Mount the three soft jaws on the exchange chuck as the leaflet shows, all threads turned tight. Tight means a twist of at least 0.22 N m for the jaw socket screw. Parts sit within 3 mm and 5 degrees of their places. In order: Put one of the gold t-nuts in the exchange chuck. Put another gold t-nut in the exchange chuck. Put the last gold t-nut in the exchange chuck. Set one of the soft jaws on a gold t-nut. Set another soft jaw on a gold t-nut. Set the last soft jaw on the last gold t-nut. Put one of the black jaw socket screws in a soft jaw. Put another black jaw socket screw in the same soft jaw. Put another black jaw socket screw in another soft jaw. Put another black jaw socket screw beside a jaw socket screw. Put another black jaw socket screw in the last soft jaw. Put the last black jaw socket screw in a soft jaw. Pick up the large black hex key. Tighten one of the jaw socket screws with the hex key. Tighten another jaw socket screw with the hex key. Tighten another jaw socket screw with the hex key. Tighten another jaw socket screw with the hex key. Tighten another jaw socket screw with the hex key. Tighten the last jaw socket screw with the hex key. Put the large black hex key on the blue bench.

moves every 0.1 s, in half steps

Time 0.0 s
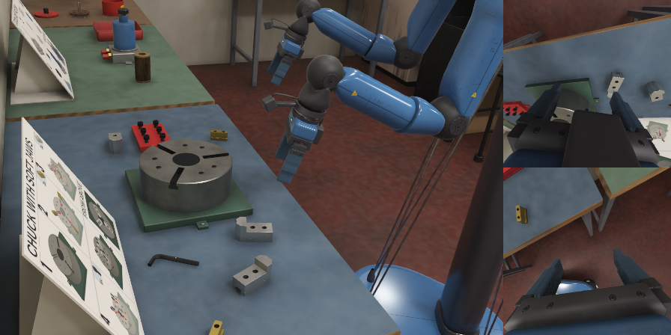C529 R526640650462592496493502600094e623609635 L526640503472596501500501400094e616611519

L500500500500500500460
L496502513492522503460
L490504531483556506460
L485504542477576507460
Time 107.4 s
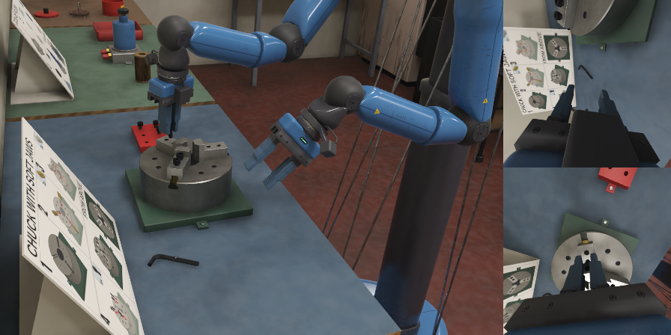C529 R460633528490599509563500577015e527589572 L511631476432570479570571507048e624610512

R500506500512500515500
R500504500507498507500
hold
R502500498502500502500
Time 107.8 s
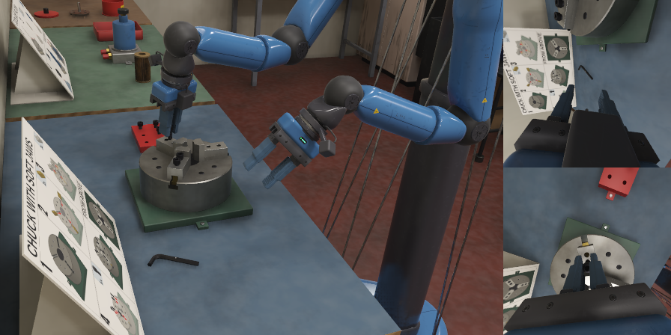C529 R460634528485598514563499578015e529590571 L510631477432570479570571507048e624610512

hold
hold
hold
hold
hold
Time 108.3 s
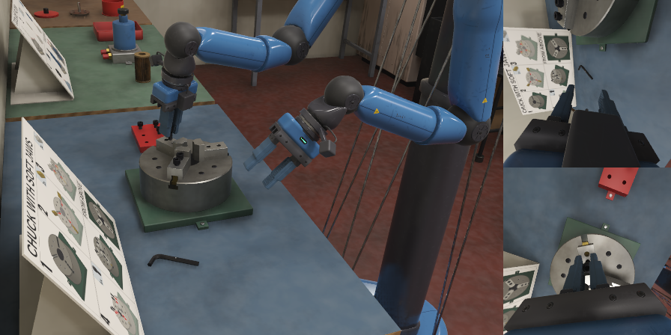C529 R460634528484598514563499578015e529590571 L510631476432570479570571507048e624610512

R504500498
R507500495
R509500495
R507500495
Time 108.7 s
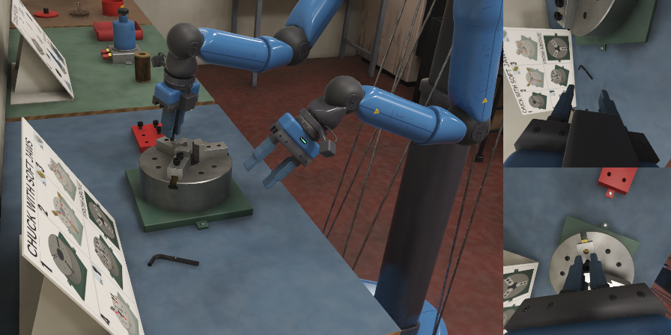C529 R461634527484598514563499578015e530590570 L510631476432570479570571507048e624610512

R506500497
hold
R502500500
R502500500500498502500
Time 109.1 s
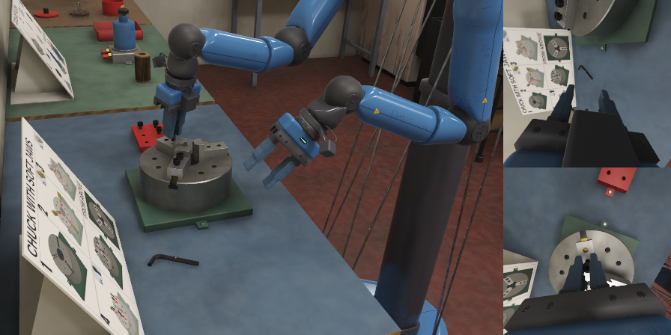C529 R462634527484598514563499578015e530591570 L510631476432570479570571507048e624610512

hold
R500500500500500500500
hold
hold
hold
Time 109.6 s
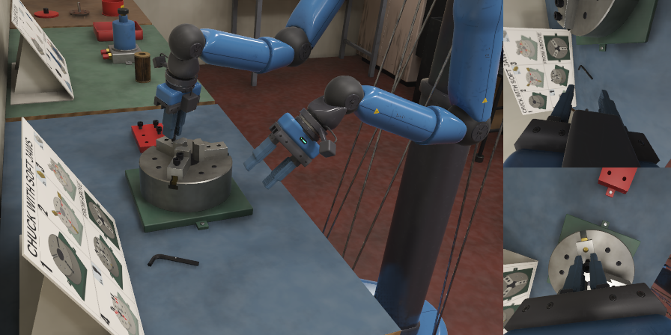C529 R462634527484598514563499578015e531591570 L510631476432570479570571507048e624610512

R500502500
R502506500
R502506500
R500506500
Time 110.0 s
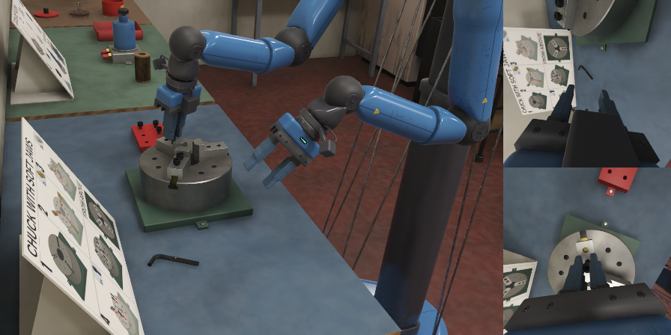C529 R462636526483598514562499578015e531591570 L510631476432570479570571507048e624610512

R500504500
hold
hold
R500504500
R500508500
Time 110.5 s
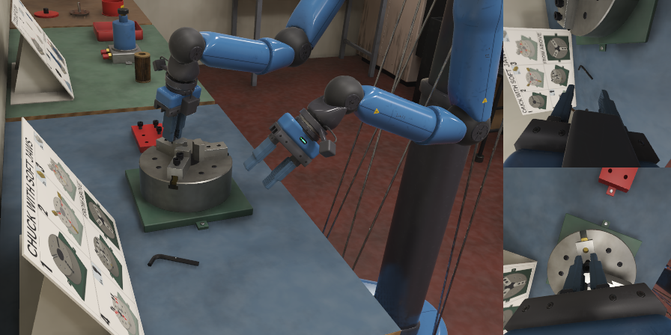C529 R462636526484598514563499578015e531591570 L510631476432570479570571507048e624610512

R500508500
R500506500
R500504500
hold
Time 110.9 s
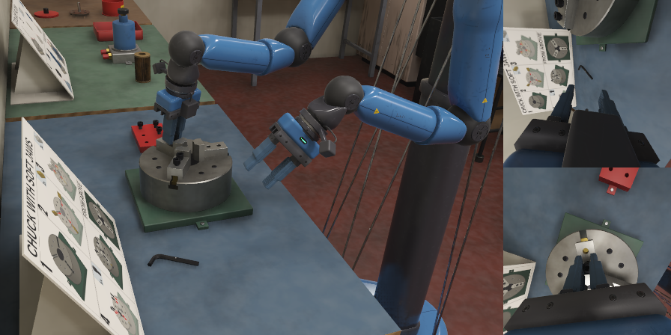C529 R462638526484598514563499578015e531591571 L510631476432570479570571507048e624610512

R502500500
hold
R500500500
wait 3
R498500502
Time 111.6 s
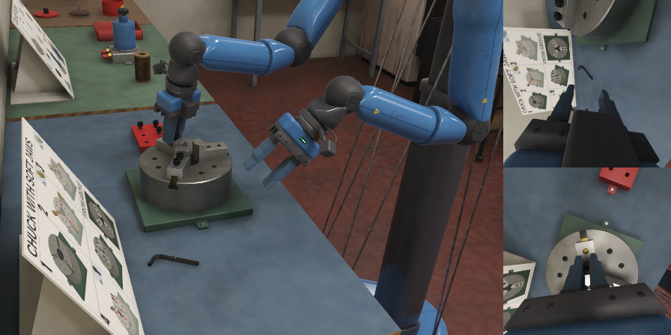C529 R462638526484598514563499578015e531591571 L510631476432570479570571507048e624610512

R497500504
R497498504
R495498507
R493500507
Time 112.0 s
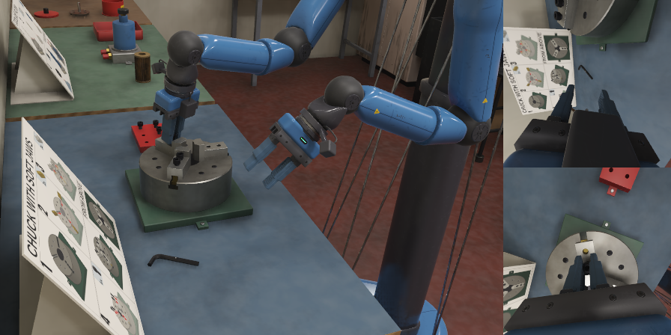C529 R461638527484598514562499578015e531591571 L510631476432570479570571507048e624610512

R493500505
R495500505
hold
R498500502
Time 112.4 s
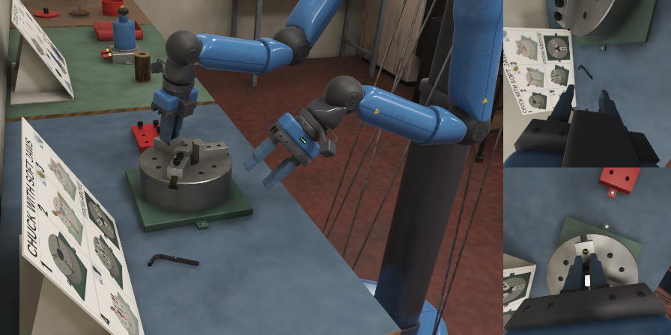C529 R460638528484598514563499578015e530591571 L510631476432570479570571507048e624610512

R498500502
hold
R498500502
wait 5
R498498502
hold
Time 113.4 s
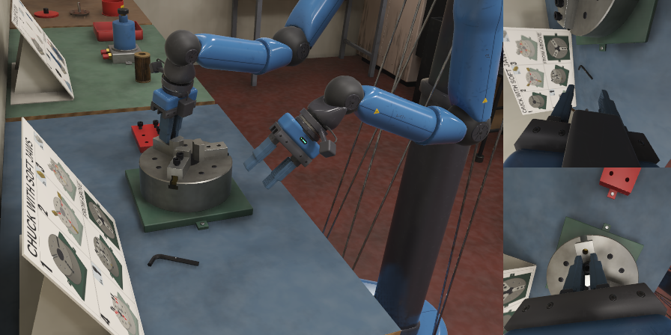C529 R460638528484598514563499578015e530591571 L510631476432570479570571507048e624610512

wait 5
R500500500
R500502500
R502502500
hold
hold
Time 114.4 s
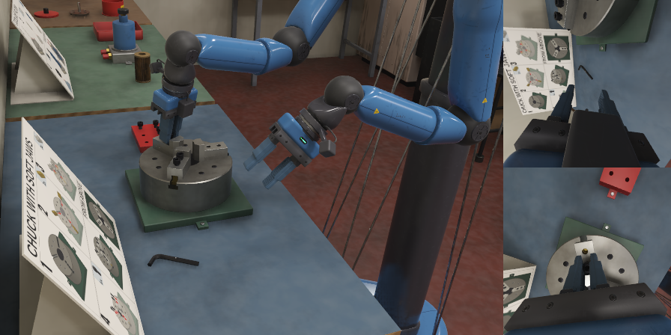C529 R460639528484598514563499578015e530591571 L510631476432570479570571507048e624610512

hold
R500500498500500500513
hold
hold
hold
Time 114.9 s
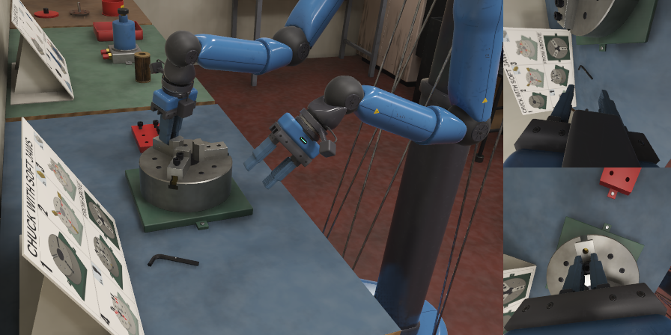C529 R460639528483598514563499578023e530591571 L510631476432570479570571507048e624610512

hold
hold
R500492502
R502478502
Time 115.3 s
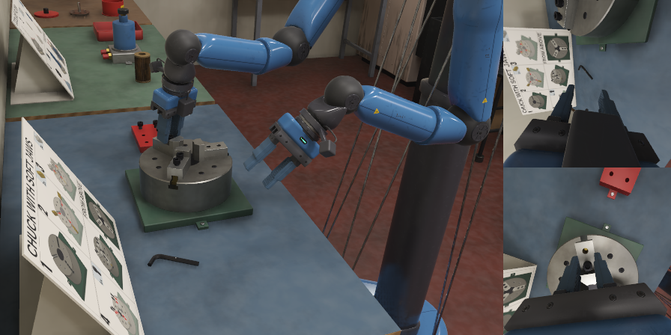C529 R460637528484598514563499578028e530591571 L510631476432570479570571507048e624610512

R502468500
R500468500
R500476500
R500486500
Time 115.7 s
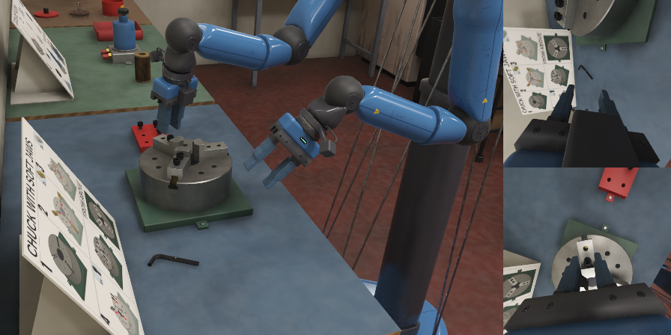C529 R460631528483598514562499578028e529590571 L510631476432570479570571507048e624610512

R500494500
hold
hold
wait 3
R493504527496506499506
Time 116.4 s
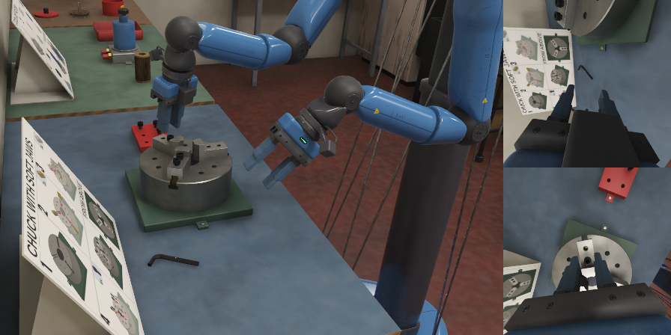C529 R460631528484598514563499578028e529590571 L510631476432570479570571507048e624610512

R485512558494512497500
R478524585491518495500
R476532600491522495500
R475538608491524495500
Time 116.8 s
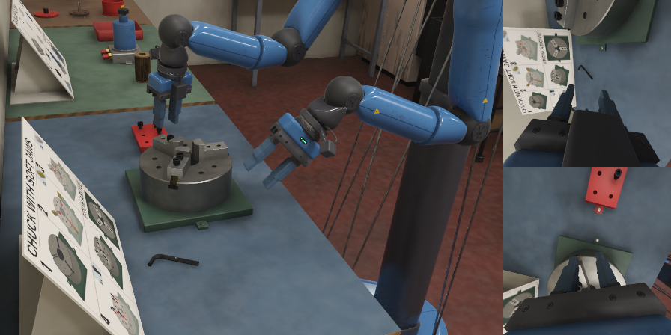C529 R456636545488599510572501569034e529595581 L510631476432570479570571507048e624610512

R475538606491526495500
R475540606491526493500
R474540604491524493500
R474540604491524493500
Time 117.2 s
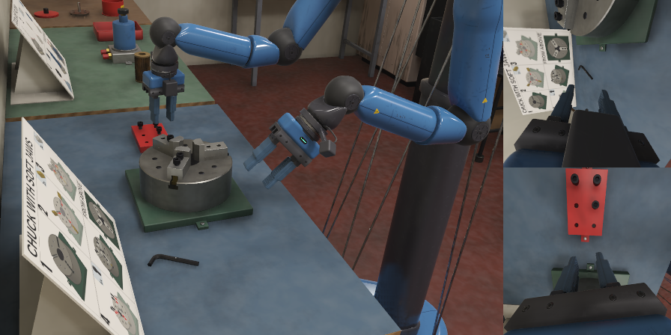C529 R450645569495600505584502554034e527597593 L510631476432570479570571507048e624610512

R474538602493524495500
R477532591495520495500
R482524571495516495500
R491514539
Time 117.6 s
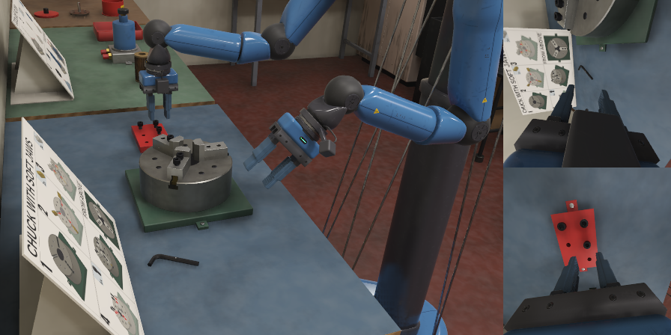C529 R445652589500600500592500540034e524596601 L510631477432570479570571507048e624610512

R497504512500504500500
hold
hold
hold
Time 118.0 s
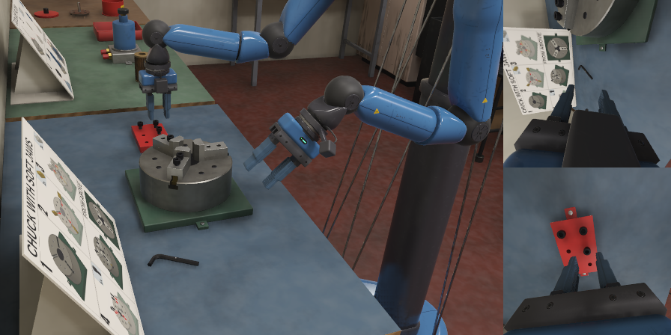C529 R444653590500600500592500538034e523596602 L510631476432570479570571507048e624610512

hold
hold
R500524502
R500546502
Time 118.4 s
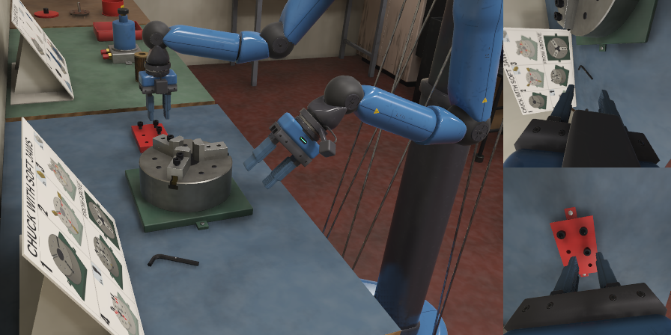C529 R444655590500600500592500538034e523596602 L510631477432570479570571507048e624610512

R500548502
R498536500
R500520500
hold
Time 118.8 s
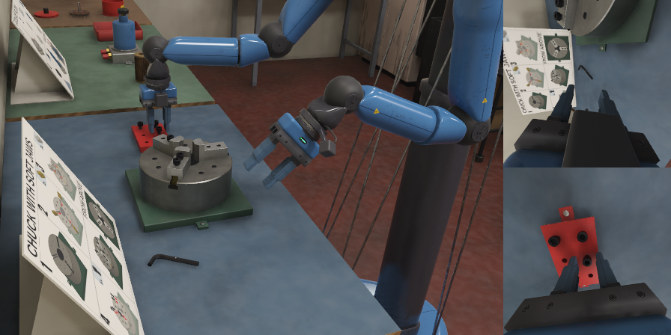C529 R444663591500600500592500538034e523596602 L510631476432570479570571507048e624610512

hold
hold
R500500500500498500466
hold
